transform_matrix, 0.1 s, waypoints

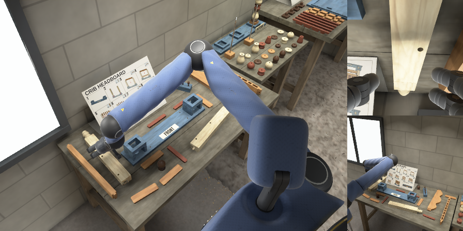R 790 164 793, 61 8 -78, -13 99 -1, 68, tips 0 -46 177, 15 44 178, -15 44 178. Base. Camera -61 349 1889, 55 -39 -74, -57 -82 1
matrix: -0.777 -0.135 0.615 0.790 -0.111 0.991 0.078 0.164 -0.620 -0.008 -0.785 0.793; gripper: 0.068; thumb: 0.000 -0.046 0.177; index: 0.015 0.044 0.178; middle: -0.015 0.044 0.178
base: 0.000 0.000 0.000

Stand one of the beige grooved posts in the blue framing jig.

matrix: -0.779 -0.133 0.613 0.790 -0.107 0.991 0.080 0.166 -0.618 -0.004 -0.786 0.792
base: 0.000 0.000 0.001
